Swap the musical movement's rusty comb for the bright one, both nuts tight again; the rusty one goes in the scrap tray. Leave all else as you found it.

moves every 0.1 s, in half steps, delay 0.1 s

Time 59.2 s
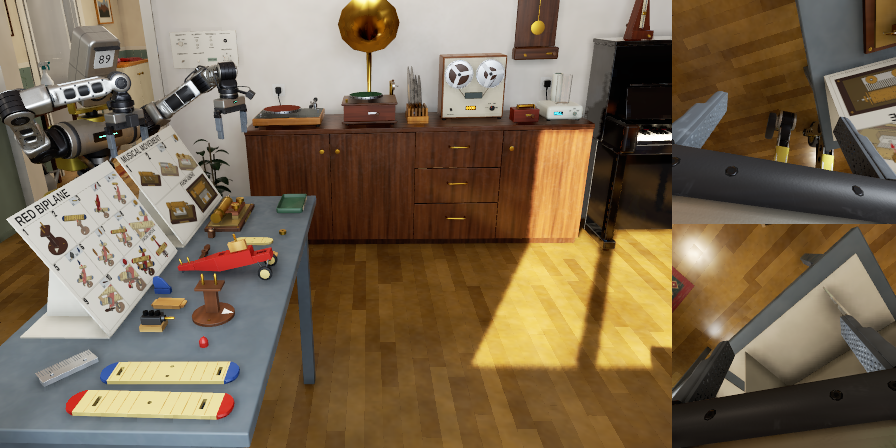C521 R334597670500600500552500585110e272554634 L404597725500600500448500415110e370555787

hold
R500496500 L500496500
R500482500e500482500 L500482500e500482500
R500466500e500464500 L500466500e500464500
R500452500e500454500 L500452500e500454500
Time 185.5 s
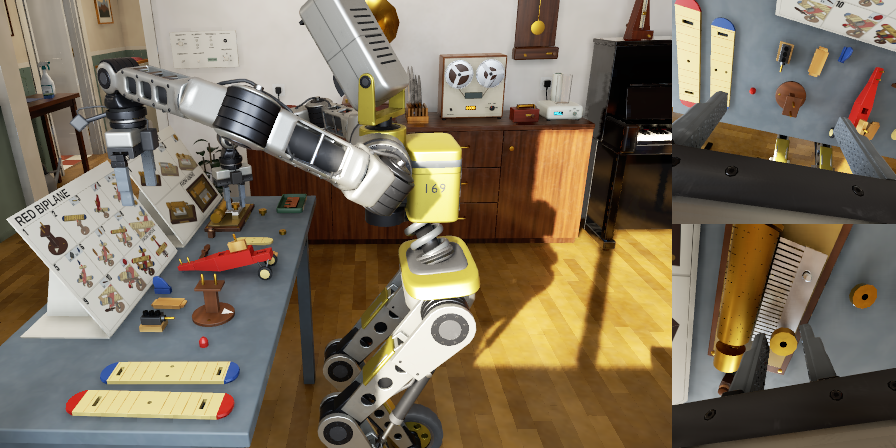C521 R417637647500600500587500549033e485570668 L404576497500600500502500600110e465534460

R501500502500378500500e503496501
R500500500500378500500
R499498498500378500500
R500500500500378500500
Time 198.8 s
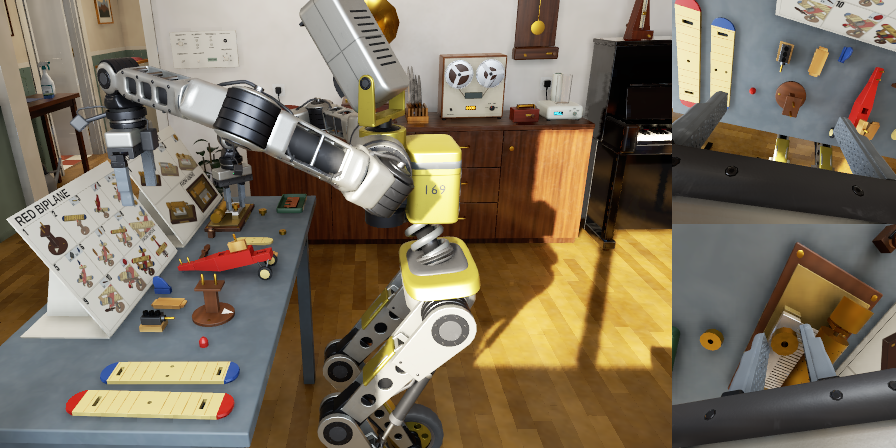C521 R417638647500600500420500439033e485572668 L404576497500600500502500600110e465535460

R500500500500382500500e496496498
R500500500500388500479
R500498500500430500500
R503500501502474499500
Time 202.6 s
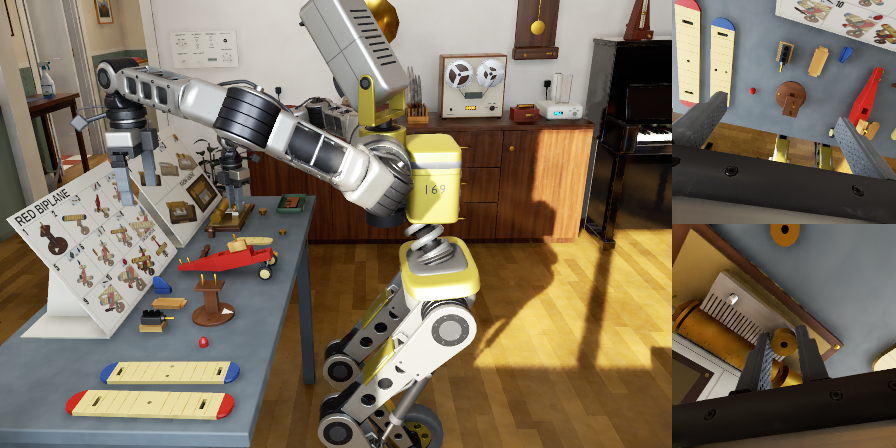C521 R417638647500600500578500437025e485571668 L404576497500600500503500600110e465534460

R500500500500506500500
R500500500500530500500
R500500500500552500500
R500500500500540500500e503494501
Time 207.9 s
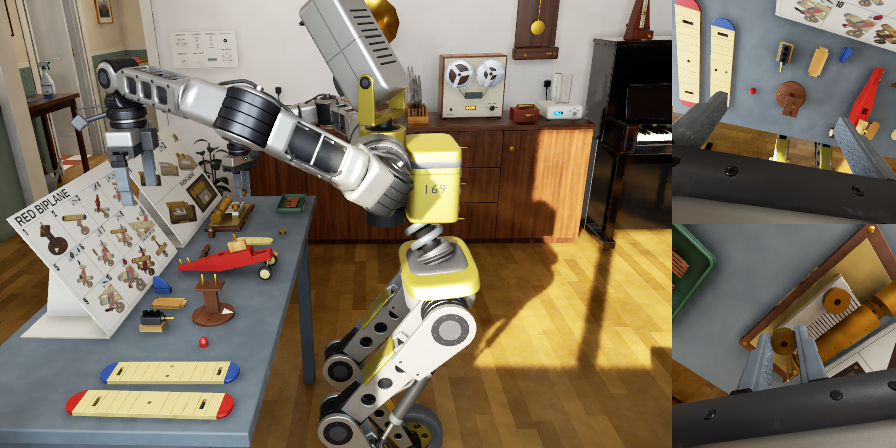C521 R420631662500600500455500411023e491569671 L404576497500600500503500600110e465534460

R494502501500474500500
hold
R500500500500500500500
R500502500
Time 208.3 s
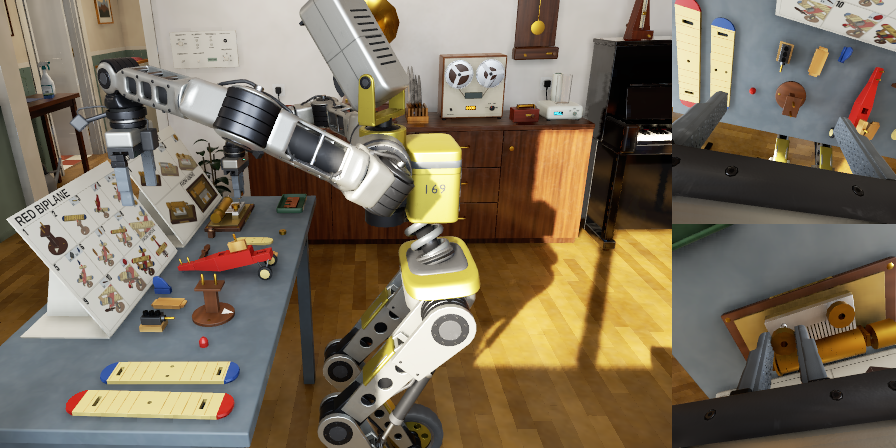C521 R418633662500600500485500401023e489570670 L404576497500600500502500600110e465534460

R502508499
R502516499
R503520501
R501520502
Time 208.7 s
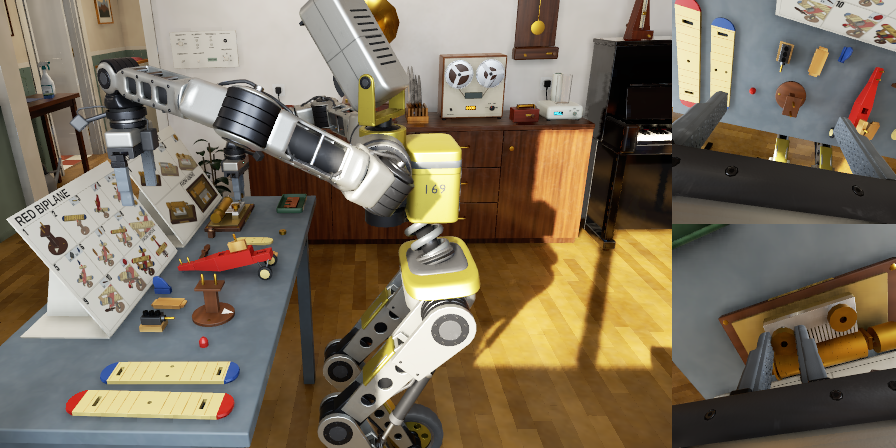C521 R418635662500600500485500401023e489570670 L404576497500600500502500600110e465534460

R500512500
hold
hold
R502504499500548500500
R502504499500596500500
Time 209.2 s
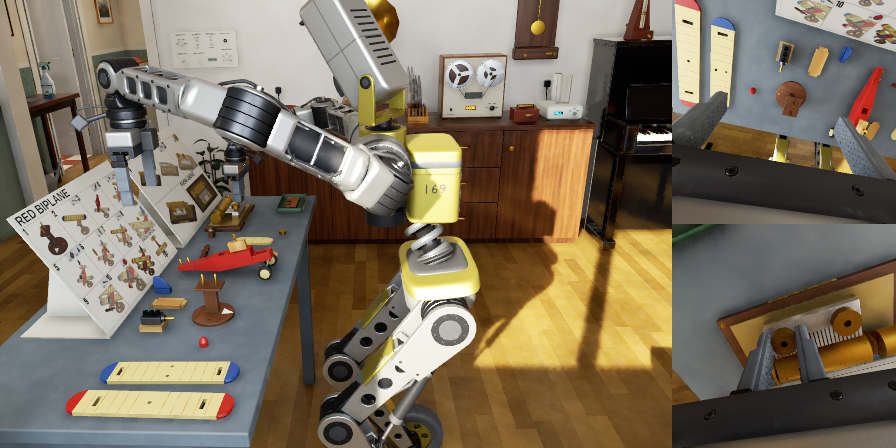C521 R418637662500600500485500401023e489571670 L404576497500600500502500600110e465534460

R500504500498618501500
R500504500498620501500e500498500
R502504499498620501500
R502504499498620501500
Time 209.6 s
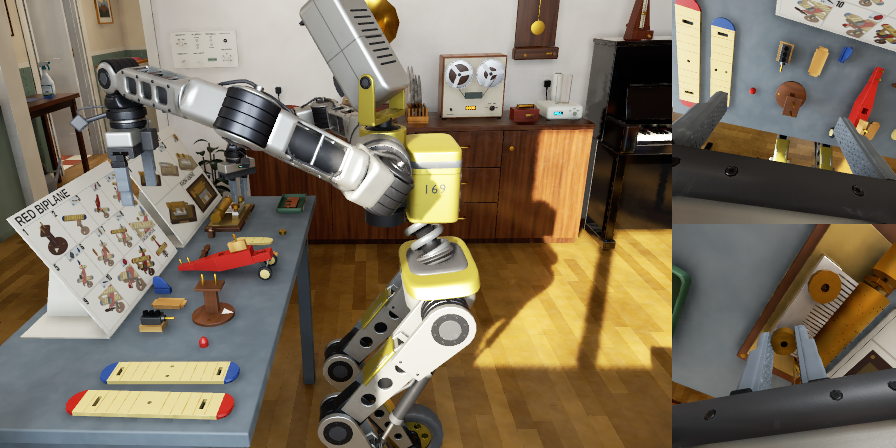C521 R418637662500600500420500440023e489571670 L404576497500600500503500600110e465534460

R502504499498620501500
R502504499500620500500e502494499
R503504501499620498500
R503504501497620499500
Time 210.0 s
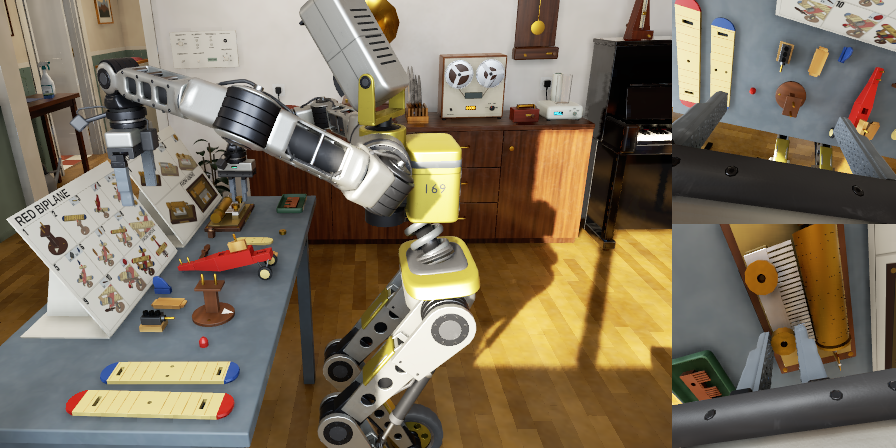C521 R418637662499600500401499512023e489571670 L404576497500600500502500600110e465534460

R503504501498620501500
R502504499500620500500
R503504501499620498500
R503504501499620498500e499492498
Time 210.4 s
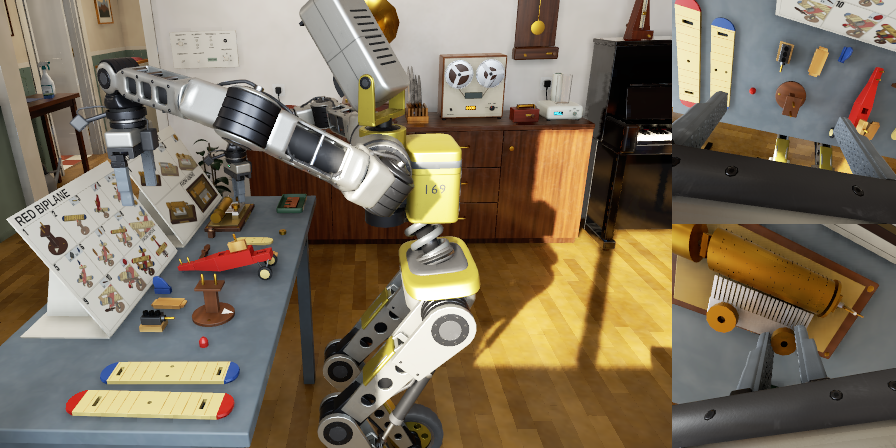C521 R417637662499600500455499589023e489571670 L404576497500600500502500600110e465534460

R503504501499622498500
R503504498499622498500
R503504498497620499500
R503504498497618499500
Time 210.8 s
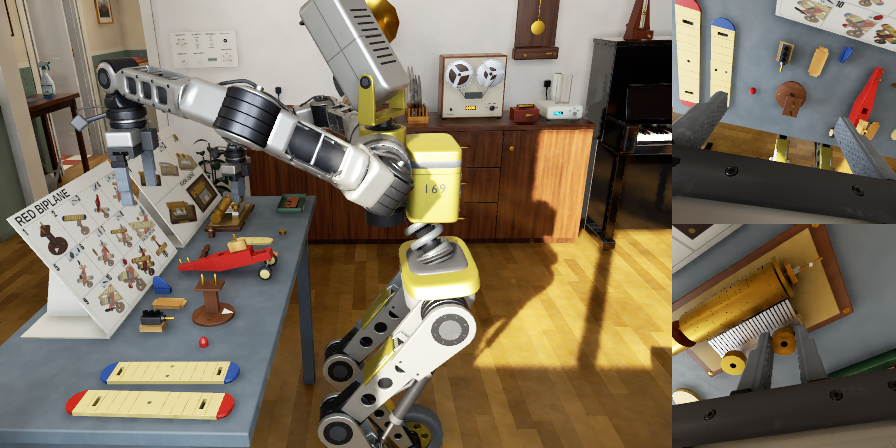C521 R417637662499600501541500591023e488570670 L404576497500600500502500600110e465534460

R503504498497620499500
R503504498497620499500
R502504499497620499500e502492499
R502504499500620500500
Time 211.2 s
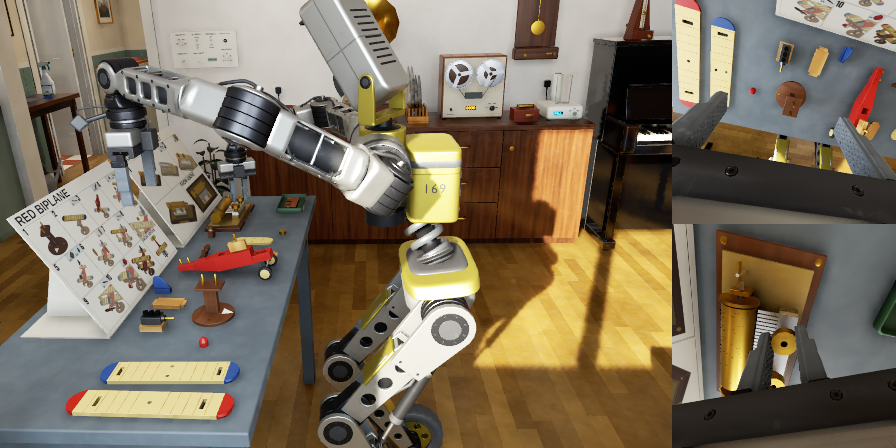C521 R418637662499600500596500527023e489570670 L404576497500600500502500600110e465534460

R502504499500620500500
R502504499499618498500
R502504499497618499500
R502504499498612501510
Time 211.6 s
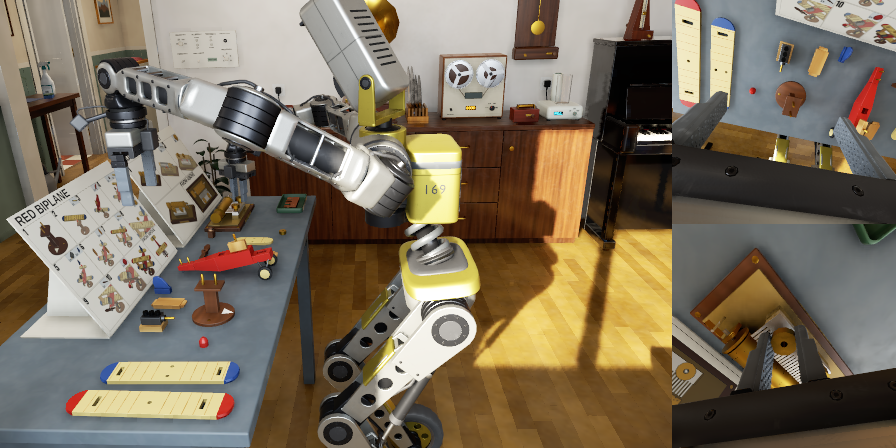C521 R418637662500600500582500443023e488569670 L404576497500600500503500600110e465534460

R502504499500572500500
hold
R499500498499504498500
R499500498499492498500
